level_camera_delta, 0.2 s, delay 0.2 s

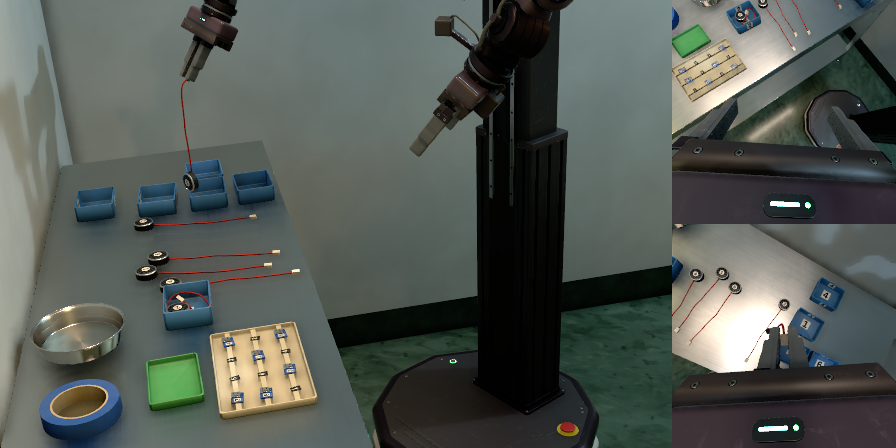R -323 483 1797, -50 84 -21, -64 -20 74, 9. L 117 477 1339, -54 79 30, 48 -1 88, 110. Base. Camera 792, -3 42 91, 100 7 0

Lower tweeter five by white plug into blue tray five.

R577507571517448510491 L500500501 B500500500
